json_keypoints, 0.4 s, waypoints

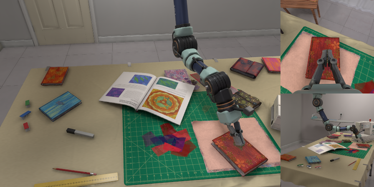R 610 152 82, 59 32 -74, 48 -88 1, 1. Camera 1079 -250 750, -76 5 -65, 8 100 -1
{"arm": {"points": [539.4, 113.7, 170.9, 605.3, 161.6, 82.2, 615.6, 142.9, 82.3]}}

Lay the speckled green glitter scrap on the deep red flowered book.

{"arm": {"points": [538.2, 116.6, 165.2, 604.0, 165.5, 76.9, 613.9, 148.0, 76.9]}}
